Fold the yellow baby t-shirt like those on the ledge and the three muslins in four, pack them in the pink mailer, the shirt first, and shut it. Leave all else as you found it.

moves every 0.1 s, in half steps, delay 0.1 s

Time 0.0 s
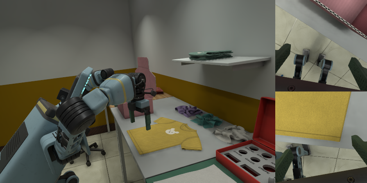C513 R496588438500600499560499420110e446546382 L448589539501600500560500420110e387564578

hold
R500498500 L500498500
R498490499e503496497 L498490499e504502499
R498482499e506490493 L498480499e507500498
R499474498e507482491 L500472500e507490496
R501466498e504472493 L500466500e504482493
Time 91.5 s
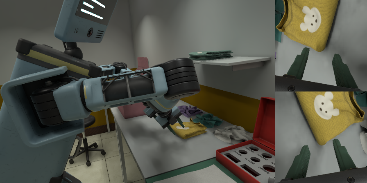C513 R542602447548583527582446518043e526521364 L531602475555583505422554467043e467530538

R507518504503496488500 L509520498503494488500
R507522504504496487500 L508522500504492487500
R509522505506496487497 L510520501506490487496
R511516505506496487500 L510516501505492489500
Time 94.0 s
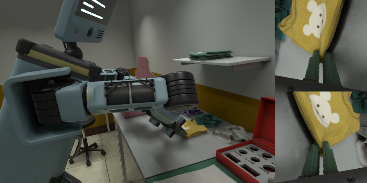C513 R550611450558574534572434519008e526530366 L539611477566574515434566464008e471540532

L499502502
hold
hold
L500500500
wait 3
R500494500499500502500e500486500 L500492500499500502500
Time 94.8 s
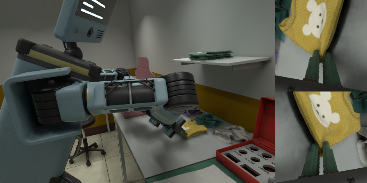C513 R550611450558574534572434519008e526531366 L539611477566574515434566464008e471540532

R500484500499500504500 L500484500499500504500
R500476500498500506500 L500476500498502506500
R500472500498500508500 L500474500498502508500e501472504
R499468502497498510500 L500468500496502507500e501468504
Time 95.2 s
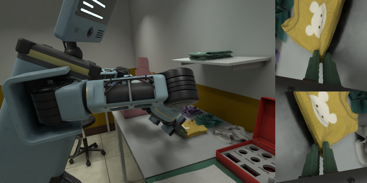C513 R550609450556575533574436520008e526527366 L539608477564576514432564464008e471538533

R500466500495498509500 L500468500495502509500
R500468500495498509500 L500468500497500510500
R501470502498498508500 L502470501498500508500
R502474501498500506500 L500476500498502508500
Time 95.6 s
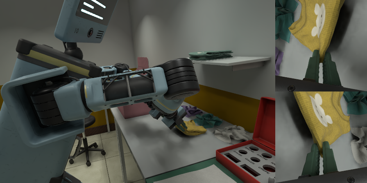C513 R550602450551580532578442522008e526521365 L539602477559580511428559463008e471531534

R500480500498500506500e497478503 L500480500498502506500
R500488500 L500488500
hold
hold
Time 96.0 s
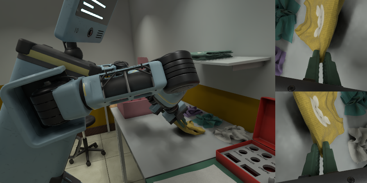C513 R551597450548582531580445523008e526517364 L539597477556582510426555463008e470528535

hold
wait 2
R498490499499500502500 L498490499499500502500
R496478499497500503500 L496478499499500504500
R494468498497500503500 L496468499498502506500
